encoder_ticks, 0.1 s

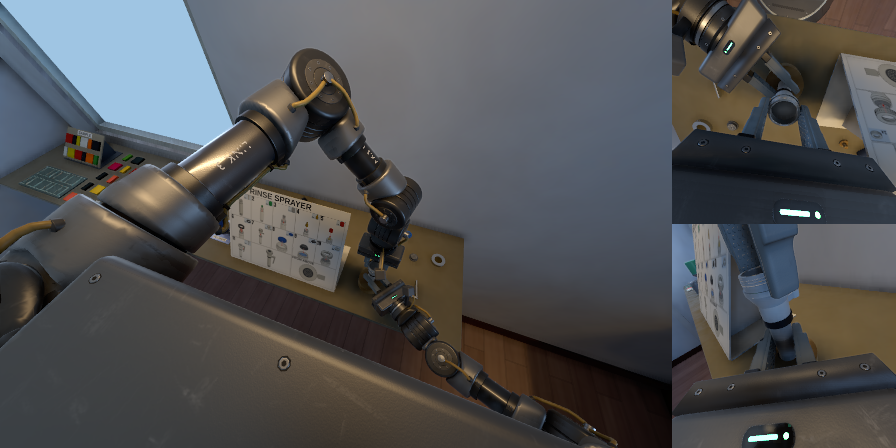R joints 14 25 -73 92 16 1 -155, 432 17 916, 61 78 -17, 79 -62 0, 24. L joints 98 -8 -132 100 -47 1 -169, 429 13 990, 0 0 -100, 8 100 0, 40. Torso joints 918. Camera 119 25 1604, 55 20 -81, 34 -94 0
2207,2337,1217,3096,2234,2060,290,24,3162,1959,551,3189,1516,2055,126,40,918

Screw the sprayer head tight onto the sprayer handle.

2213,2340,1215,3095,2224,2064,295,46,3163,1959,549,3191,1518,2056,117,54,918
